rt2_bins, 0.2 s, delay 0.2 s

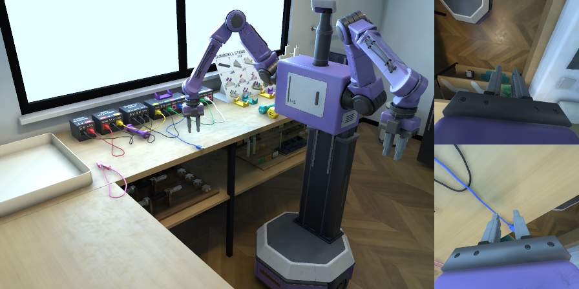R 409 -404 65, 2 4 -100, -89 45 0, 30. L 330 486 277, 0 0 -100, 0 100 0, 24. Base. Camera 1365 920 801, -57 -69 -45, -77 64 0

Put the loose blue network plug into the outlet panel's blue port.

0 129 139 141 128 129 174 174 128 128 128 128 128 128 191 128 128 128
